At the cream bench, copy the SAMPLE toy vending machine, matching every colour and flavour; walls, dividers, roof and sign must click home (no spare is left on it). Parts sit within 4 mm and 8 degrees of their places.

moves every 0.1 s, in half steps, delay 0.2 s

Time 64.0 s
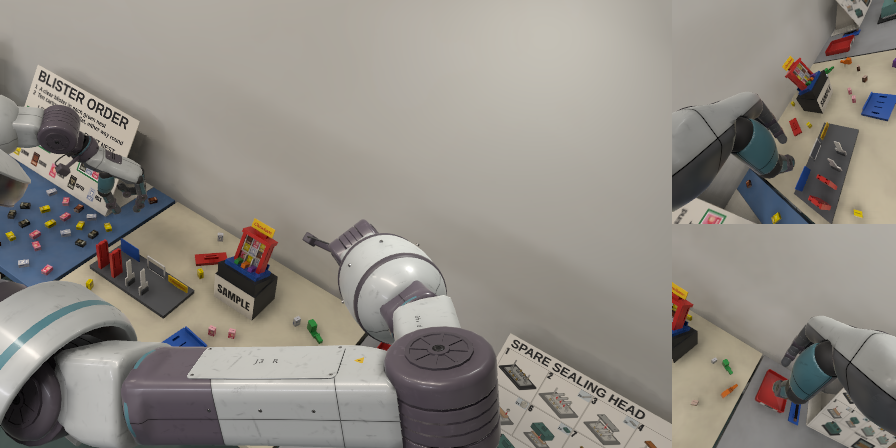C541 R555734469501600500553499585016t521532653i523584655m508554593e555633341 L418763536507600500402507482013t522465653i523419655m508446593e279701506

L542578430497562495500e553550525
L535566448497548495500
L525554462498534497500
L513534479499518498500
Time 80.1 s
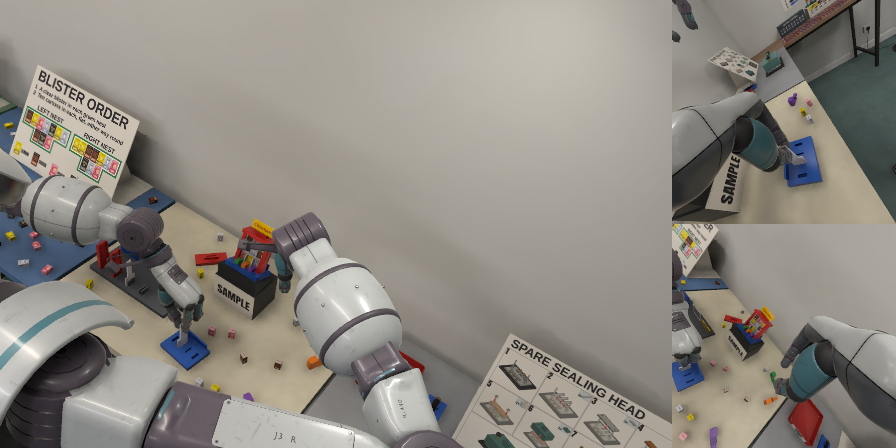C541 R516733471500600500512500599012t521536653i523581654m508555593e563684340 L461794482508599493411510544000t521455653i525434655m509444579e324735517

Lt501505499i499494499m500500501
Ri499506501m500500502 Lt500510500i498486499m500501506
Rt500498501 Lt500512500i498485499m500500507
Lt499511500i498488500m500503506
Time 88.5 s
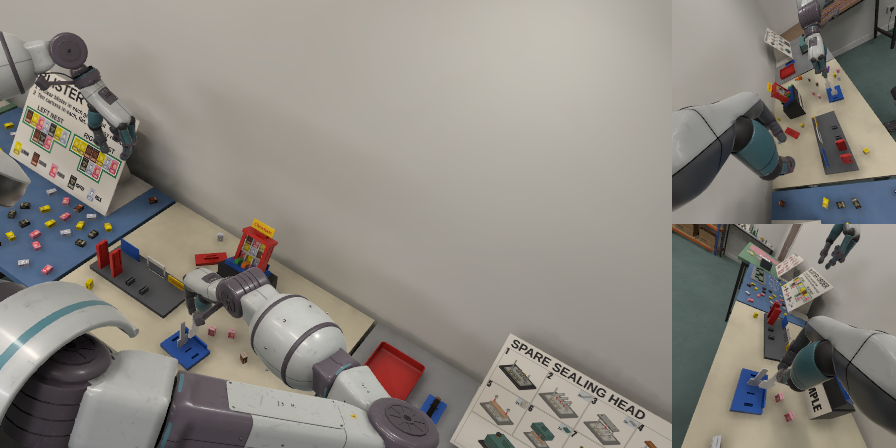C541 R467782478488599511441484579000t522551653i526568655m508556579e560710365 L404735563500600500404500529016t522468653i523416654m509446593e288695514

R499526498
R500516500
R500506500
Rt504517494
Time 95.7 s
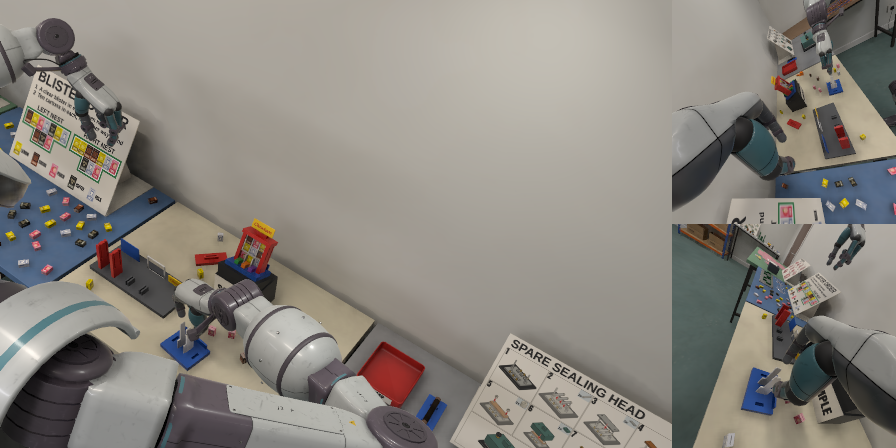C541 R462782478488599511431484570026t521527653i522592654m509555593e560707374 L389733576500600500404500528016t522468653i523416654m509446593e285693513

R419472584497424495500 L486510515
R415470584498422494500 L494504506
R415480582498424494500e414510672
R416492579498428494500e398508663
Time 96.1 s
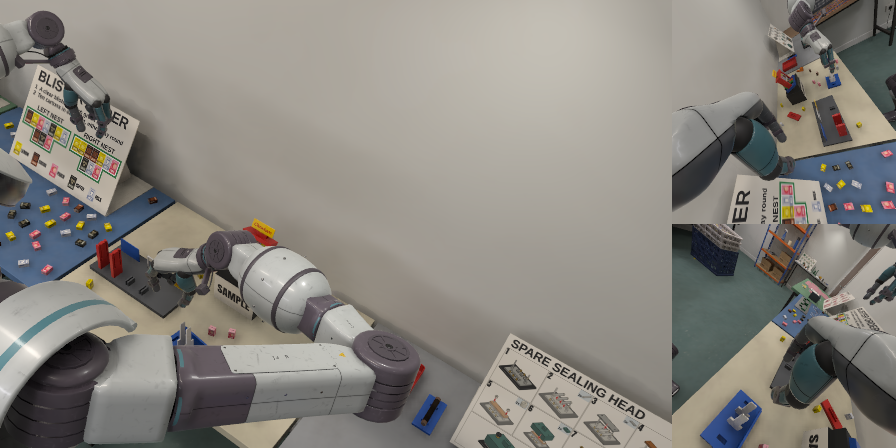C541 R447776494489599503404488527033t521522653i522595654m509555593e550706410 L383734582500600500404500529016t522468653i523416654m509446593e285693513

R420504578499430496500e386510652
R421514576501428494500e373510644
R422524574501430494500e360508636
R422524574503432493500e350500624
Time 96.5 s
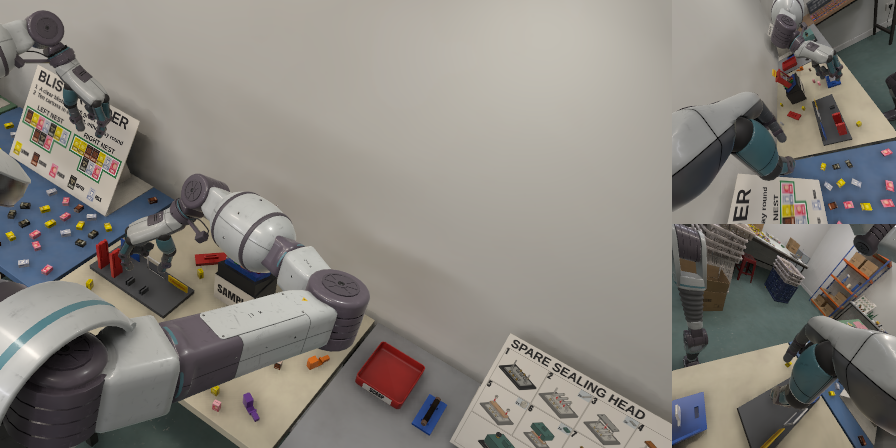C541 R430775510491600498404491474033t521521653i522595654m509555593e527708442 L383734582500600500404500528016t522468653i523416654m509446593e285693513

R426526572504432492500e342494609
R433528562504440492500e350494589
R444528550504450492500e371496566
R468524534504468495500e410496539
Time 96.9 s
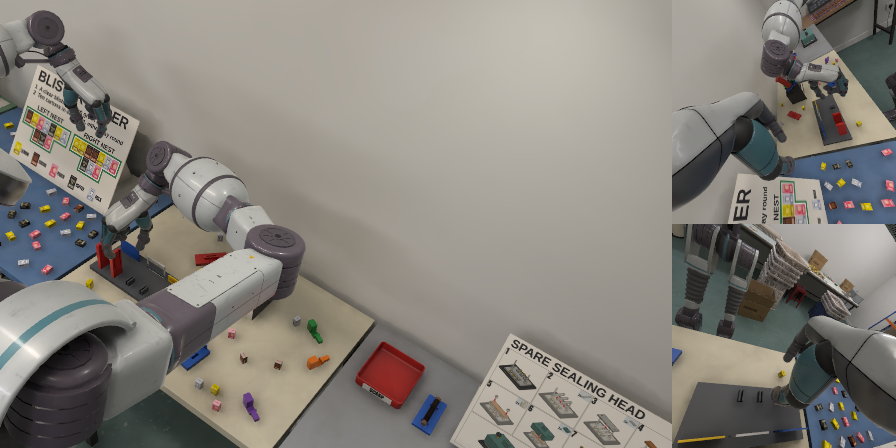C541 R414780525495600496428494431033t521521653i522595654m509555593e495709464 L383734582500600500404500528016t522468653i523416654m509446593e285693513

R485520517502484496500
R499512506
R502508499
hold
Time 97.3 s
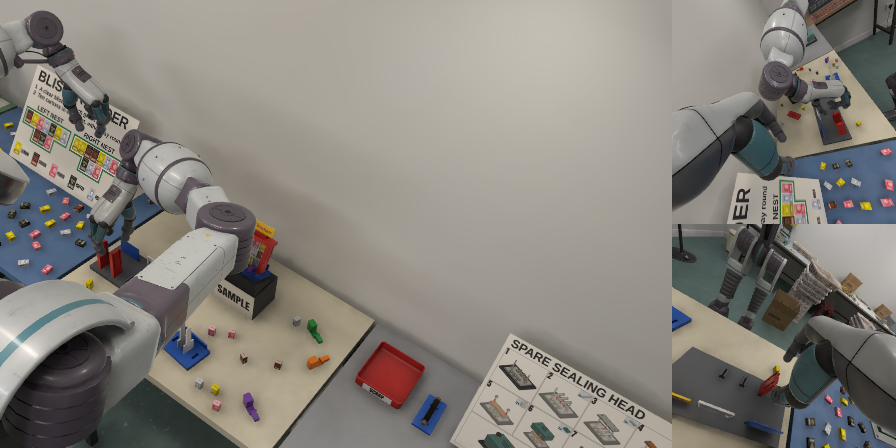C541 R407784531498600497444496417033t521521653i522595654m509555593e482709470 L383734582500600500404500528016t522468653i523416654m509446593e285693513

R501502502502500499500 L500500500
hold
R500500500
hold
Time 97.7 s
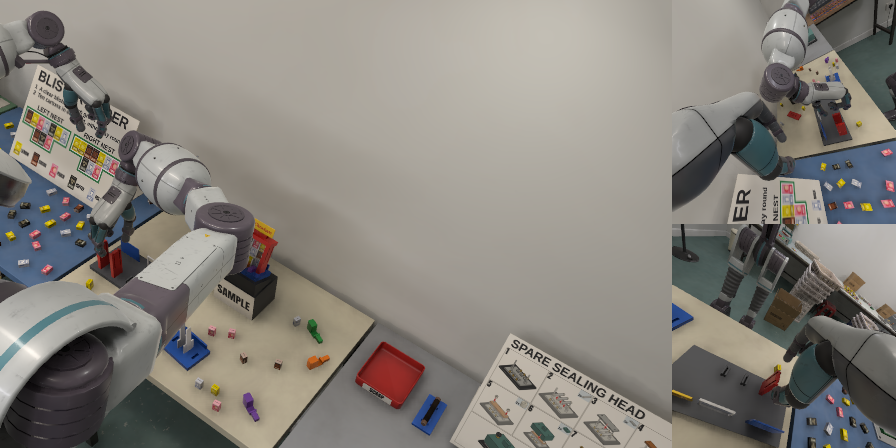C541 R408785531499600498444497417033t521521653i522595654m509555593e482709470 L383734582500600500404500528016t522468653i523416654m509446593e285693513

R500500500
Rt500502500
R500504500t500505500i500497500
R500508500t500505500i500496500
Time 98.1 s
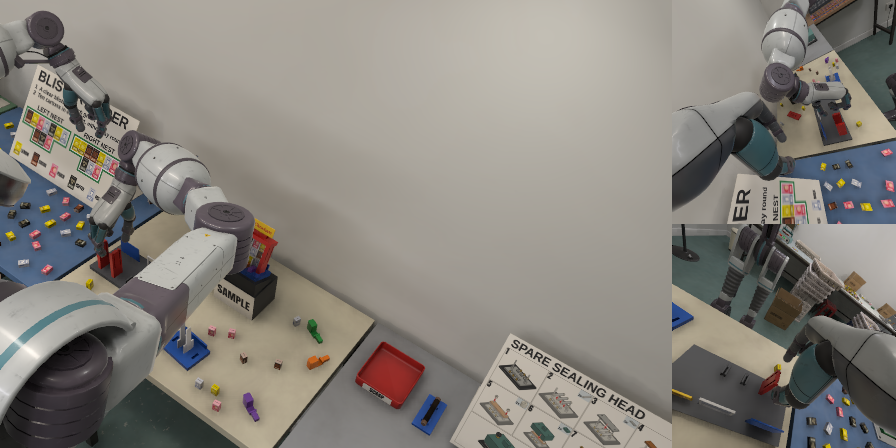C541 R408785531499600498444497417033t521522653i522595654m509555593e482709470 L383734582500600500404500528016t522468653i523416654m509446593e285693513

R500516500t500504500
R499522498t500503500i500496500e497524495
R499526498t500503500i500496500e494536492
R500528500t500503500e493534490
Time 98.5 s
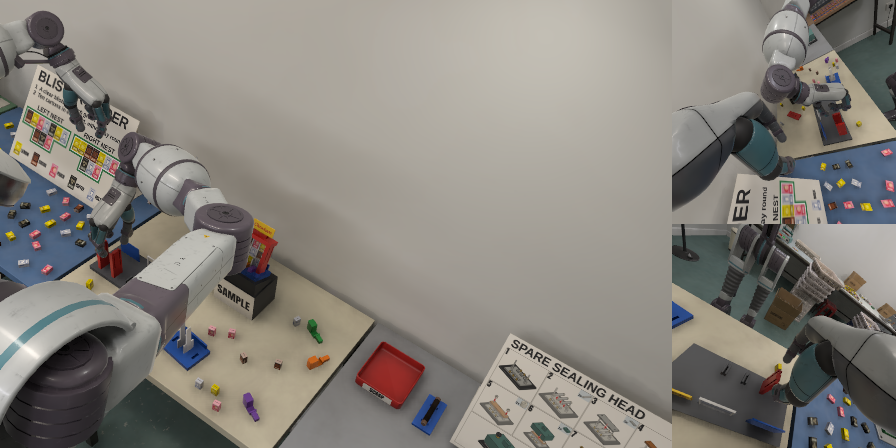C541 R408787531499600498444497417026t521527653i522591654m509555593e481711469 L383734582500600500404500528016t522468653i523416654m509446593e285693513

R499524503t500503500i500496500e493516493
R498518501t500503500
R499510498t500503500i501496500
R499504498t500504500
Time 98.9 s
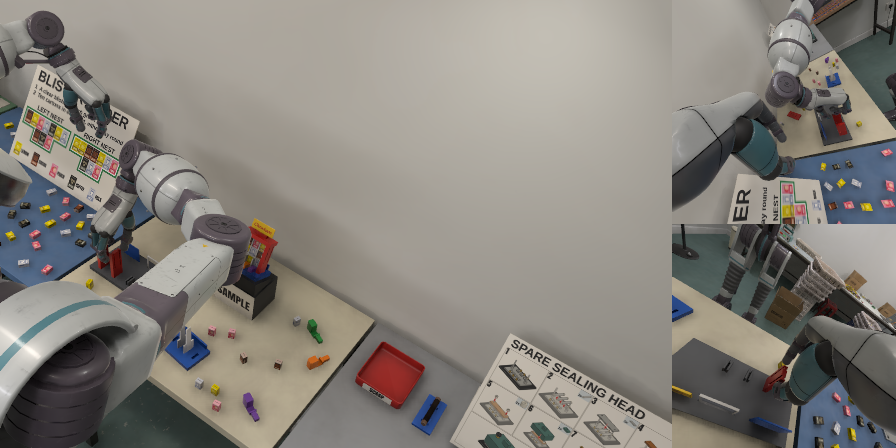C541 R408792531498600498444497418020t522530653i522587654m509554593e480716468 L383734582500600500404500528016t522468653i523416654m509446593e285693513

Rt500504500i501497500
Rt500504500i500497500
Rt500504500i500497500
Rt499500500i500501500
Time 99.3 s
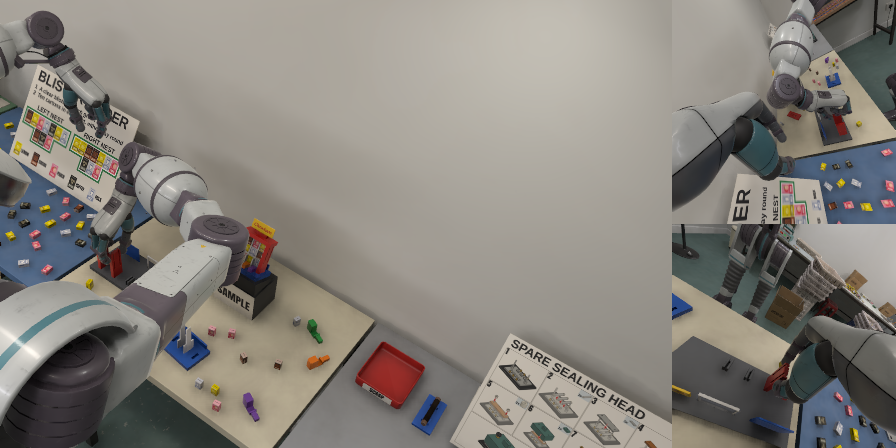C541 R407793531499600498444497417014t522534653i523583654m509554593e479716468 L383734582500600500404500528016t522468653i523416654m509446593e285693513

Rt500505499i500496499m500500498
Rt501510497i501490497m500499496
Rt501513497i501487497
Rt501512497m500500496
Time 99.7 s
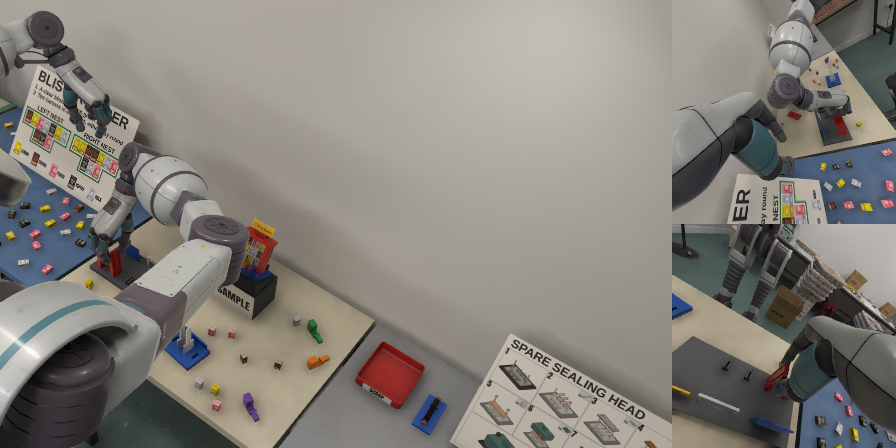C541 R407793531499600498444497417012t521536653i523582654m509554591e480716468 L383734582500600500404500528016t522468653i523416654m509446593e285693513

Rt501512497i502488497m500500496
Rm500500496
Rm500500496
Rm500500496
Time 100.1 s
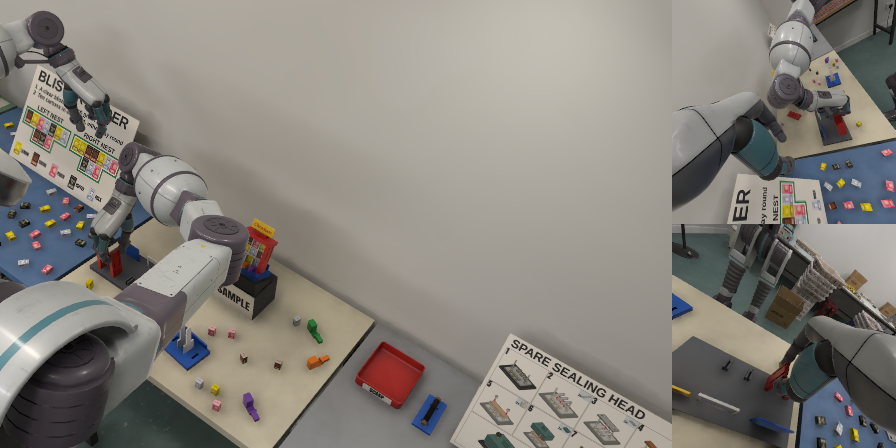C541 R407793531499600498444497417011t521536653i523581654m509554586e480716468 L383734582500600500404500528016t522468653i523416654m509446593e285693513

hold
Rm500500496
R500496500
R500490500
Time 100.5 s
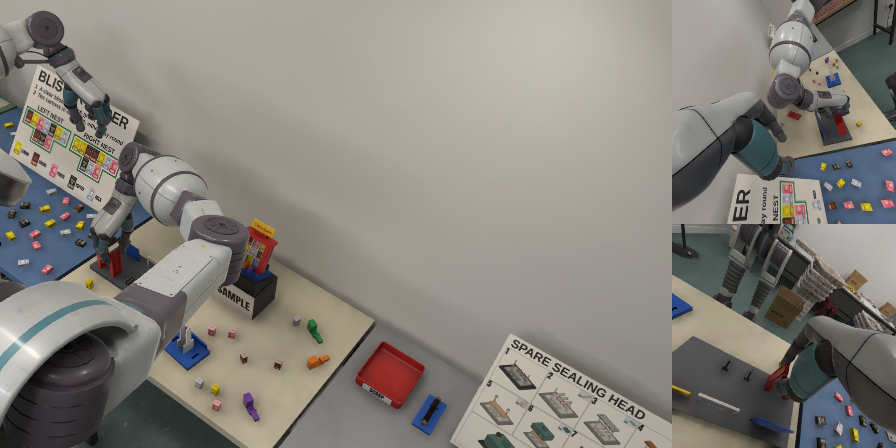C541 R407793531499600498444497417011t521536653i523581654m509554581e480716468 L383734582500600500404500528016t522468653i523416654m509446593e285693513

R503474498m500502499
R509460492500502500500
R523454477
R542460459500504500500e576484473
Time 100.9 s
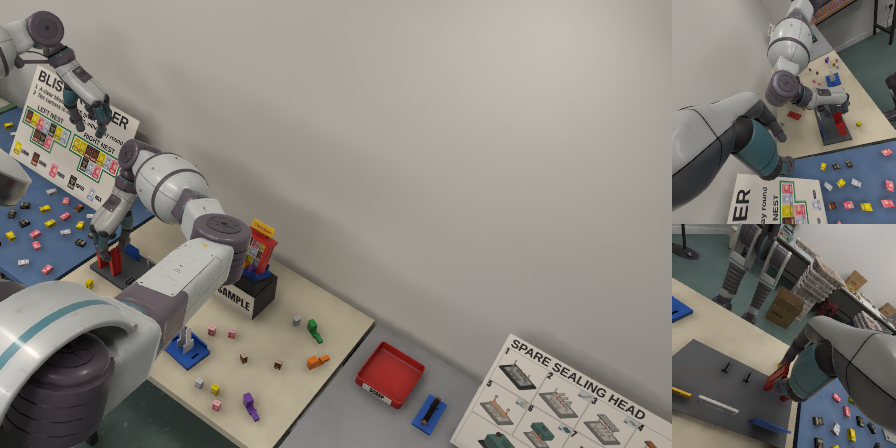C541 R408788530499600498443498418012t521536653i523581654m509556579e482714468 L383734582500600500404500528016t522468653i523416654m509446593e285693513

R565474439500504500500e601490456
R583488422498506501500e614500440
R590500412497506502500e618508428
R594502410498506501500e615504420
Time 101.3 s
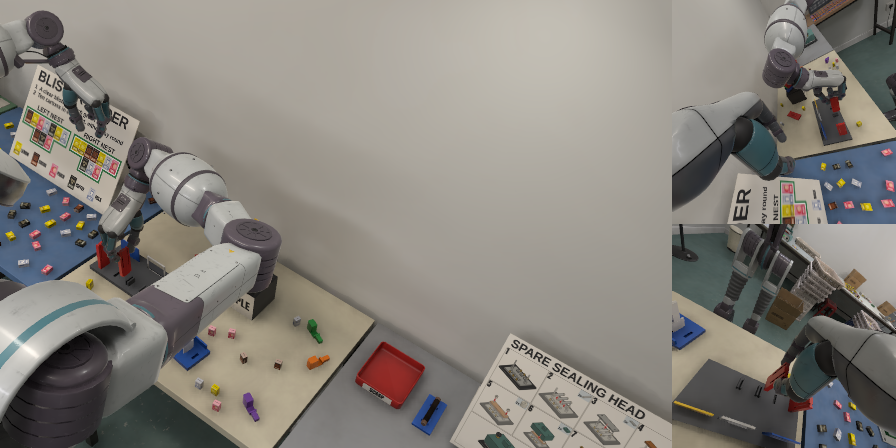C541 R420782518499600499441499420012t521536653i523581654m509556579e502712459 L383734582500600500404500528016t522468653i523416654m509446593e285693513

R595502409498506501500e607502413
R594504410497506502500e600500408
R590506412496506501500e586500410
R582512418497506499500e576502412
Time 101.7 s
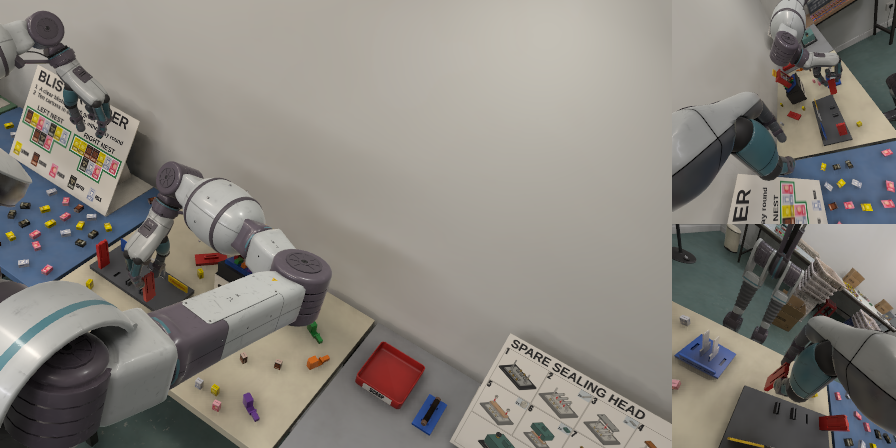C541 R440782500498600499437498422012t521536653i523581654m509556579e525712442 L383734582500600500404500528016t522468653i523416654m509446593e285693513

R567518435497506499500e557504427
R548526453e536508449
R526528475e515510473
R509524492e503508491
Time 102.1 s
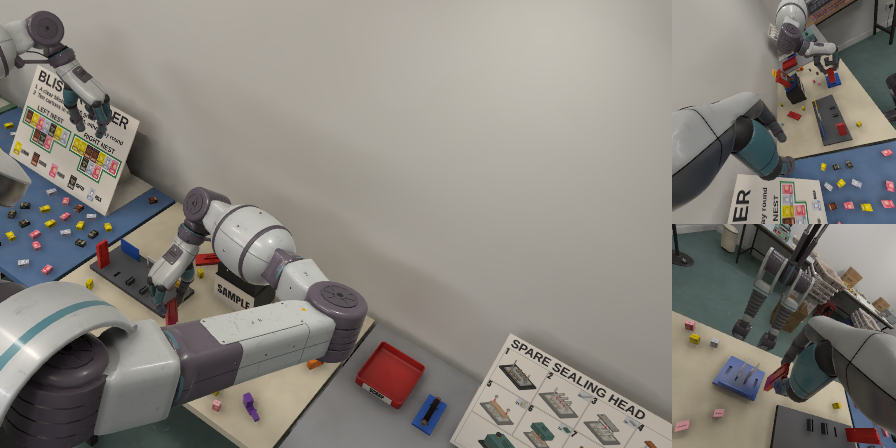C541 R454786486498600499434498425012t521536653i523581654m509556579e538713426 L384734582500600500404500528016t522468653i523416654m509446593e285693513

R502516499
hold
R501502502
hold
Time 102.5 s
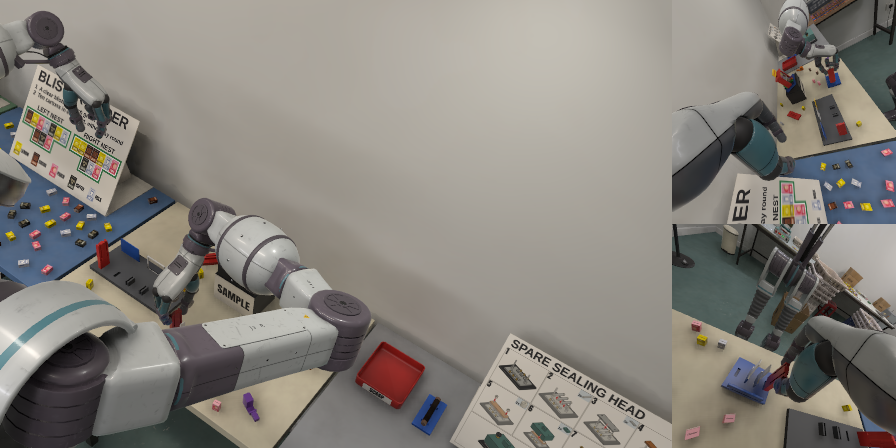C541 R455789485498600498434497425012t521536653i523581654m509556579e538714425 L383735582500600500404500528016t522468653i523416654m509446593e285693513

hold
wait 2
R500500500500502500500
R500500500498502501500
R500502500498504501500
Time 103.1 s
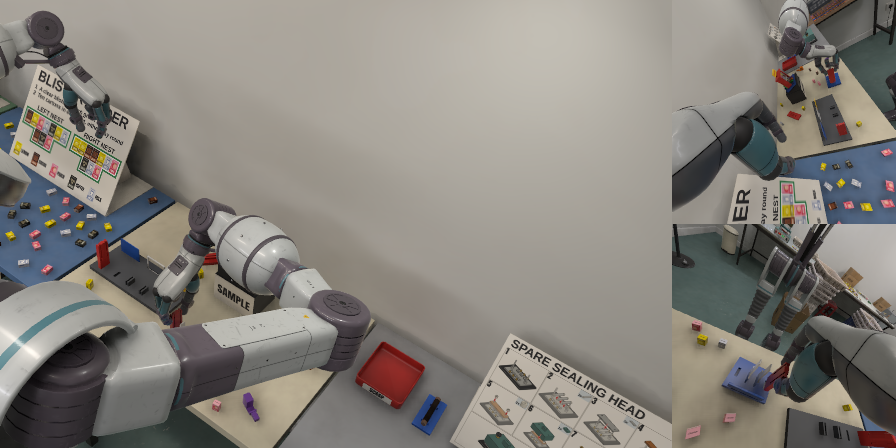C541 R456789485499600498434497425012t521536653i523581654m509556579e538715425 L383734582500600500404500528016t522468653i523416654m509446593e285693513

R500504500498504501500
R499506498
hold
R500502500
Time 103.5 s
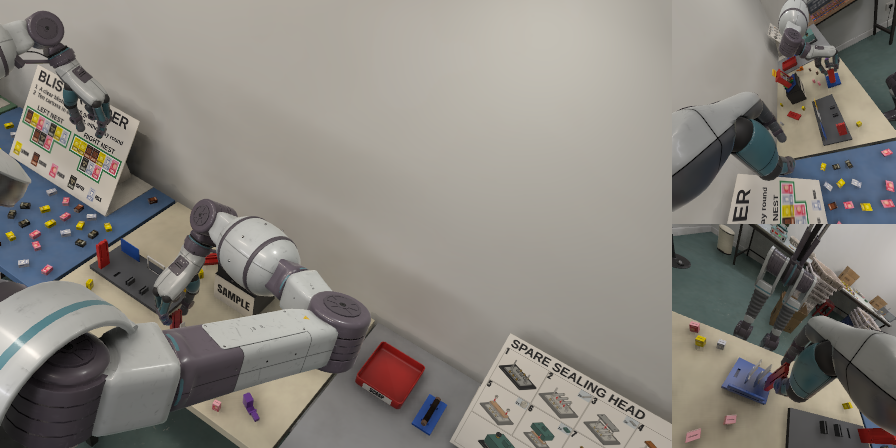C541 R456790485498600497432496426012t521536653i523581654m509556579e538715425 L383734582500600500404500528016t522468653i523416654m509446593e285693513

hold
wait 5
R499502498
R499504498
R499504498
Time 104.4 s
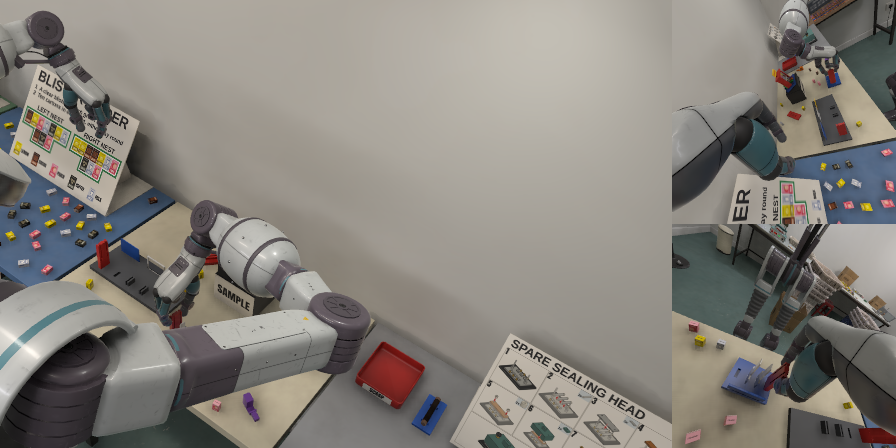C541 R455791485498600497432496426012t521536653i523581654m509556579e538716424 L383734582500600500404500528016t522468653i523416654m509446593e285693513

R500504500
R500506500t502513497
R500508500
R500508500
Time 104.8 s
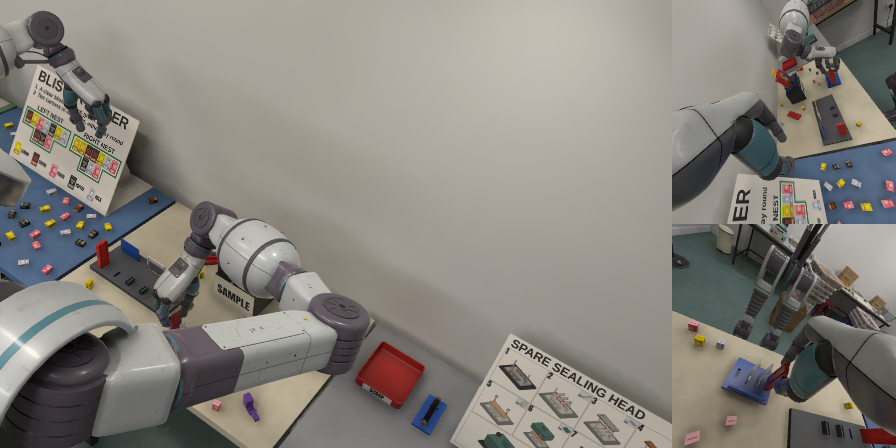C541 R455791484498600497432496426012t521536653i523581654m509556579e538716424 L383734582500600500404500528016t522468653i523416654m509446593e285693513

R500506500
R500506500
R500506500
R500506500
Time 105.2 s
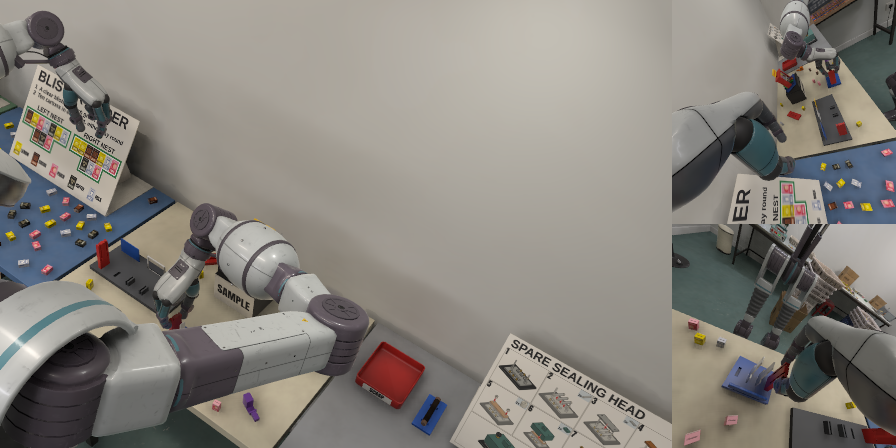C541 R455793484498600497432496426012t522536653i523581654m509556579e538717424 L383734582500600500404500528016t522468653i523416654m509446593e285693513

R500506500
R500506500498500501500
R500500500500500500500
hold
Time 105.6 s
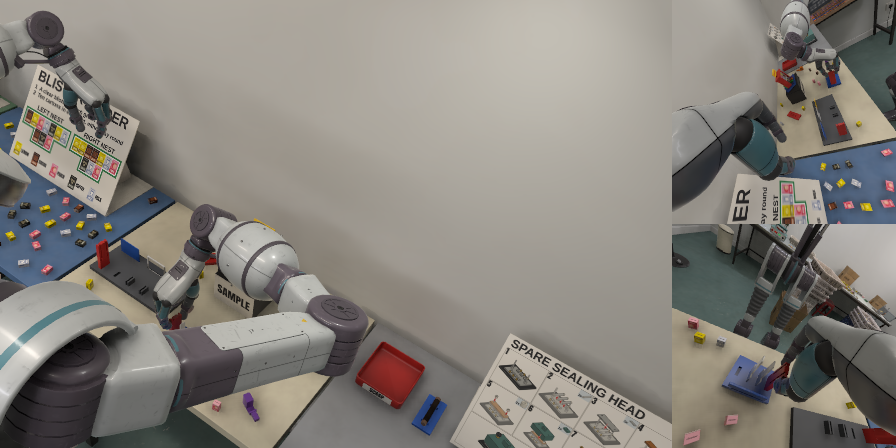C541 R455793485498600497432496426012t522536653i523581654m509556579e538717424 L383734582500600500404500528016t522468653i523416654m509446593e285693513

R500500500500500500500
hold
hold
hold
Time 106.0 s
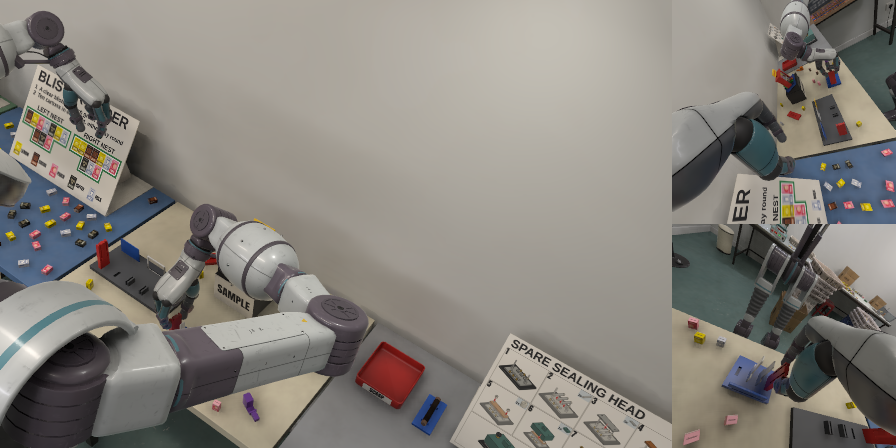C541 R455793485497600496432496426012t522536653i523581654m509556579e538717424 L383734582500600500404500528016t522468653i523416654m509446593e285693513

R499502498t501507498i501494499 L491498511
Rt500501500i500499500 L478496525
Rt500499500i500501500 L461494546
L448492562
Rt500499500i500501500 L442494571
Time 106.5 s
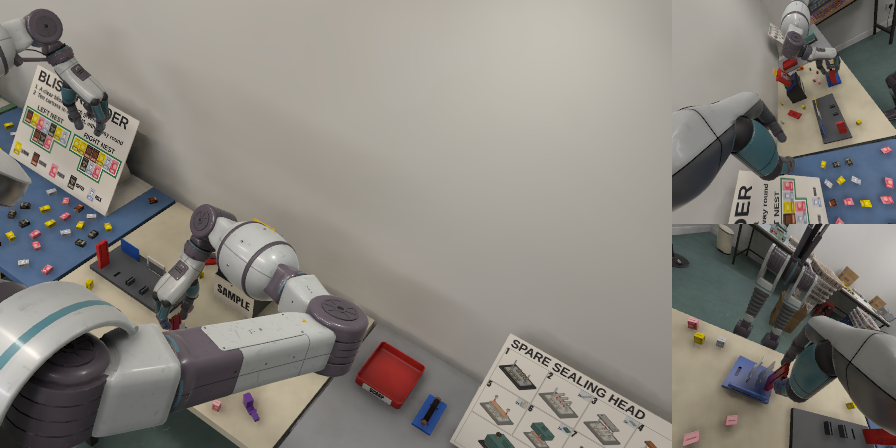C541 R455793484497600497432496426014t521535653i523582654m509556579e538717424 L380734585500600500404500529016t522468653i523416654m509446593e286693513

Ri500501500 L444498567
Rt500496500i499505500 L459504550
R500498500t500489500i498509500m500499506 L474506530
R500488500t500487500i498512500m500500507 L487506513
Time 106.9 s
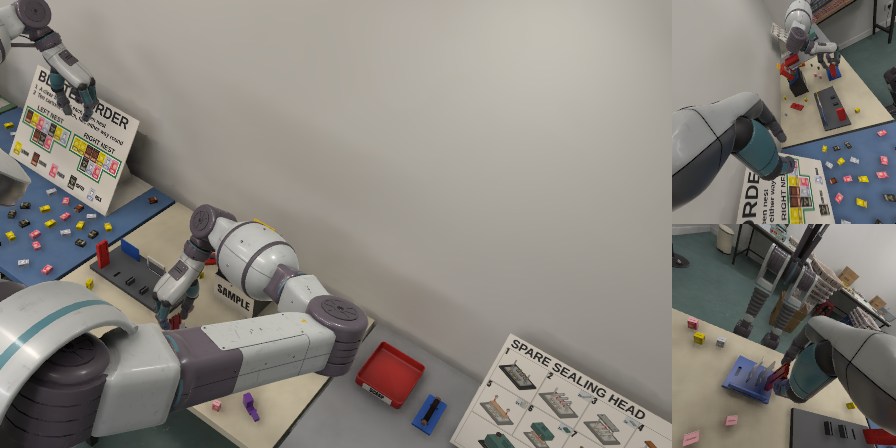C541 R455794484497600496432496426016t521534653i523583654m509556579e538717424 L369733599501600499404501528016t522468653i523416654m509446593e291694517

R500476500t500491500i499508500m500500507 L498504504e500494500
R498458501i500503500m500500507 L500504500
R495444506m500499506
R481442518500498500500m500499505
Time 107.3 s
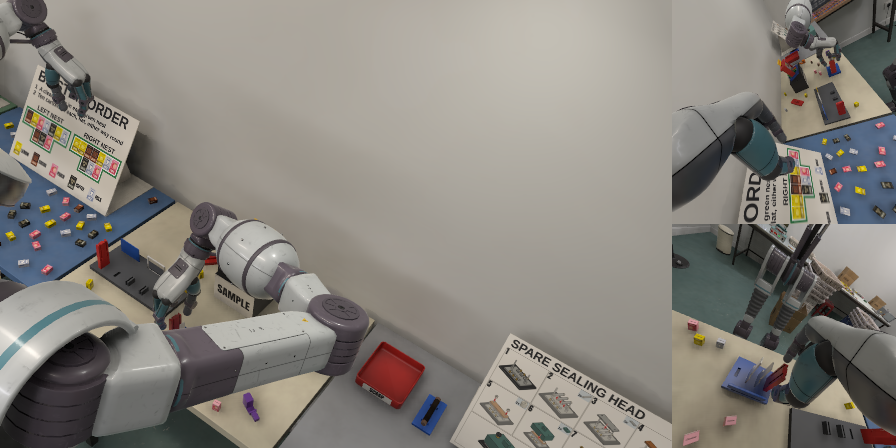C541 R455790484497600497432496426033t521521653i521595654m509556586e538715424 L366734602500600500404500528016t522468653i523416654m509446593e291693517

R463450535e477478545
R439470556500496500500e454486567
R421490573500494500500e431498583
R411502582500494500500e414506590
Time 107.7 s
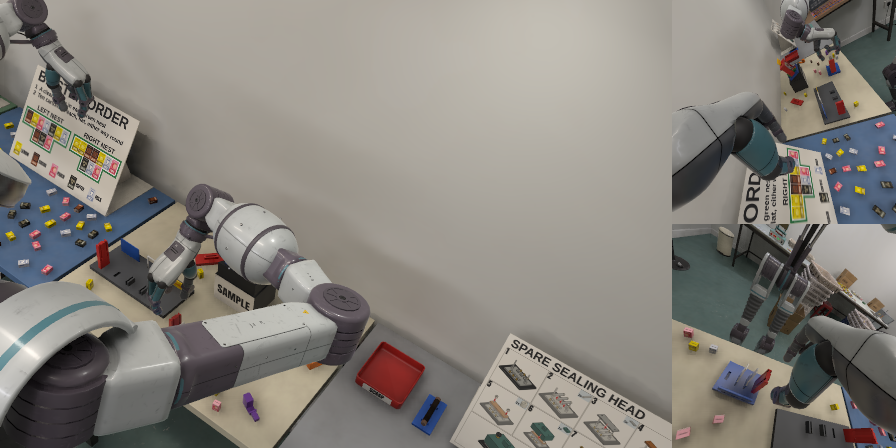C541 R450779489497600497433496426034t521521653i522595654m509554592e534711433 L366734601500600500404500528016t522468653i523416654m509446593e291693517

R409506586500494500500e406506590
R407508587503494501500e399504586
R406510586504494499500e392502580
R406506586504494499500e386498575
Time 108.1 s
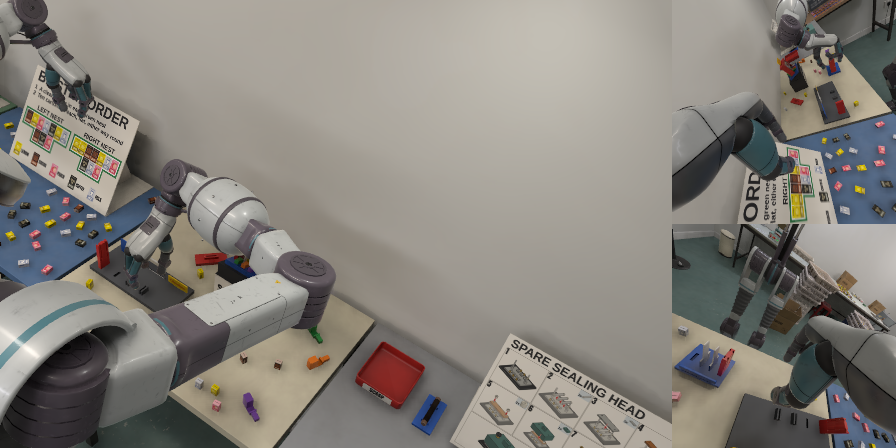C541 R431779507497600496437495423034t521521653i522595654m509554592e514713452 L366735602500600500404500528016t522468653i523416654m509446593e291693517

R406508586503494501500e379498570
R409510583503494501500e376496563
R416512579503494498500e375492554
R432514563e392494540
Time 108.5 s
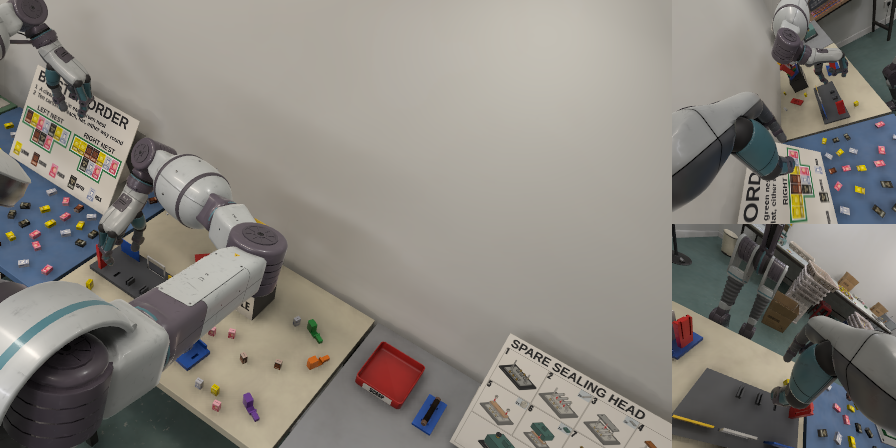C541 R411781524497600496440495420034t521521653i522595654m509554592e488712466 L366735602500600500404500528016t522468653i523416654m509446593e291693517

R449516546504496499500e416498526
R474514525504498499500e452500511
R491512511
R499508503
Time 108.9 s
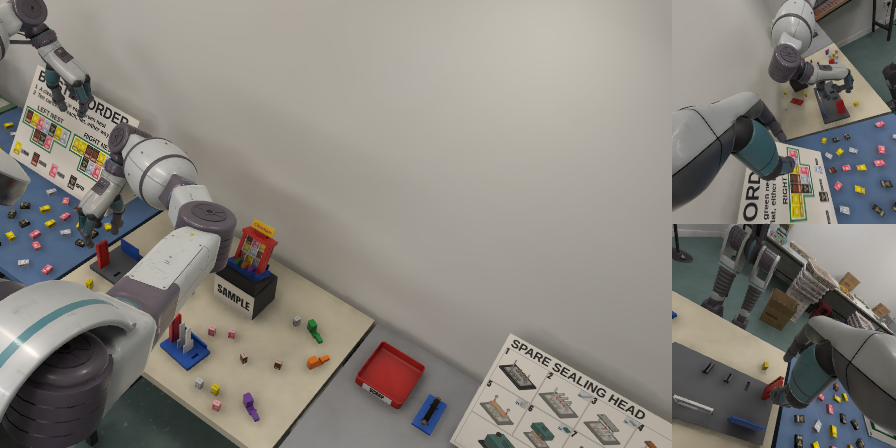C541 R398783537497600496443495418034t521521653i522595654m509554592e469711473 L366735602500600500404500528016t522468653i523416654m509446593e291693517

hold
hold
R501500502
hold
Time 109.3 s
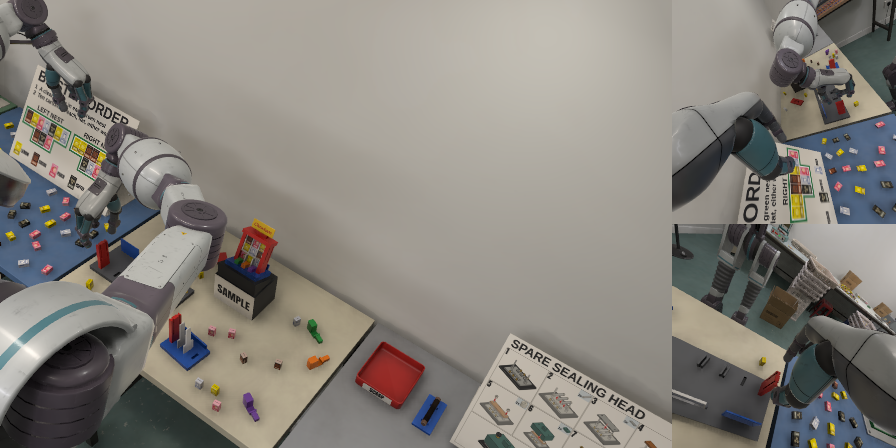C541 R397785537498600497443496418034t521521653i522595654m509554592e468712472 L366735602500600500404500528016t522468653i523416654m509446593e291693517

hold
hold
R500504500t500504500i500497500
R501510502500498500500t500505500i500496500
R500516500499498503500t500505500i500496500 L500500500
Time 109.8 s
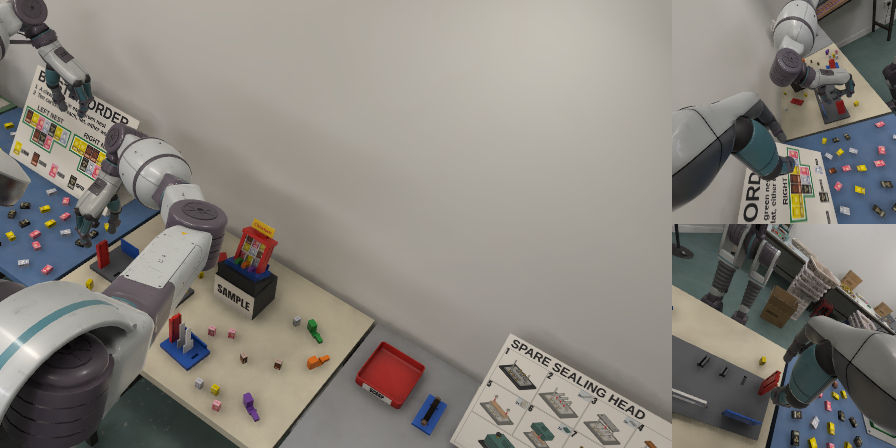C541 R397785537498600498443497418033t521521653i522595654m509554592e468712472 L366734602500600500404500528016t522468653i523416654m509446593e291693517

R500522500t500504500i500496500
R502528499t500504500i500496500
R500528500t500504500i500496500
R500522500t500504500i500496500
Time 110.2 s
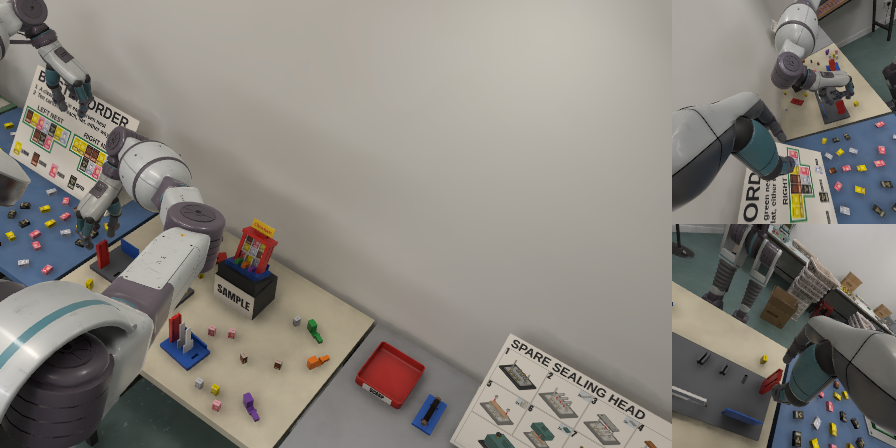C541 R397789537496600497444496418025t521526653i522590654m509554592e467714472 L366734602500600500404500528016t522468653i523416654m509446593e291693517

R500516500t500504500i500496500
Rt500504500i500496500
Rt500505500i501496500
Rt500505500i501496500
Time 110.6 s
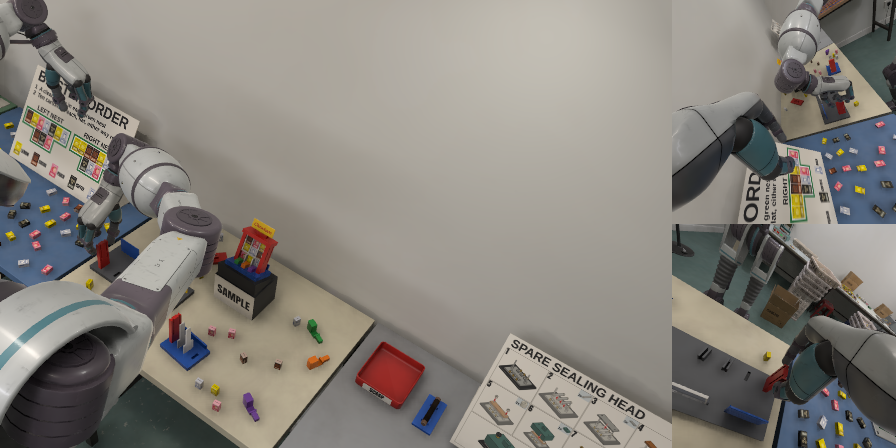C541 R397793537496600497444496418018t521531653i523585655m509554592e465716472 L366734602500600500404500528016t522468653i523416654m509446593e291693517

Rt500505500i501496501
Rt500502499i500499500
Rt500506498i500494498m500500498
Rt501511496i501489496m500499496
